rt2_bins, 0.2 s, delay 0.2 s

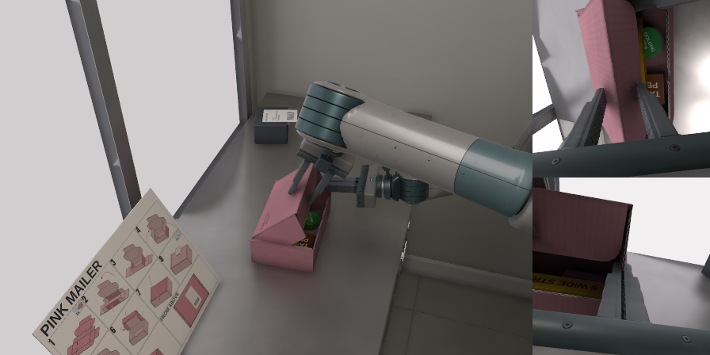R 632 -193 97, 99 10 -11, 10 -99 1, 2. L 634 -72 156, 41 4 -91, -91 -9 -41, 45. Base. Camera 304 963 1051, 30 -73 -61, -93 -35 -4

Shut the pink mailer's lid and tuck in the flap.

0 128 128 128 128 128 128 255 129 128 128 128 128 128 207 128 128 128
